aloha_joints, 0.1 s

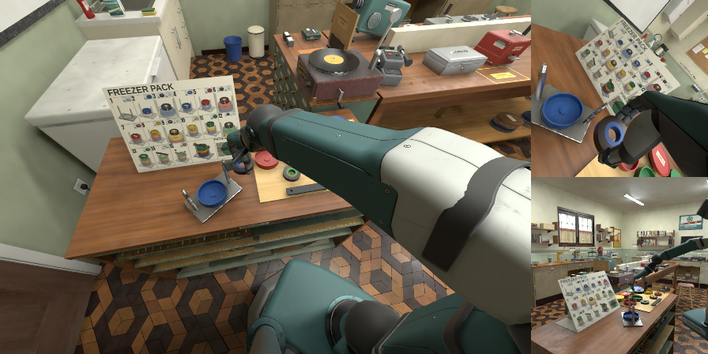R joints -63 0 114 29 -1, 270 443 987, 1 0 -100, 45 89 0, 61, tips 16 7 125, 21 83 126, 4 83 125. Torso joints 481. Base. Head 30 56. Camera 2 208 1421, 49 28 -83, 49 -87 0
[-1.098, 0.000, 1.985, 0.511, -0.009, 0.64, 0.016, 0.007, 0.125, 0.021, 0.083, 0.126, 0.004, 0.083, 0.125, 0.481, 0.000, 0.000, 0.000, 0.518, 0.976]

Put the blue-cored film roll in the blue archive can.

[-1.185, 0.041, 1.888, 0.564, 0.000, 0.49, 0.015, 0.017, 0.125, 0.021, 0.077, 0.125, 0.004, 0.079, 0.125, 0.481, 0.000, 0.000, 0.000, 0.517, 0.976]
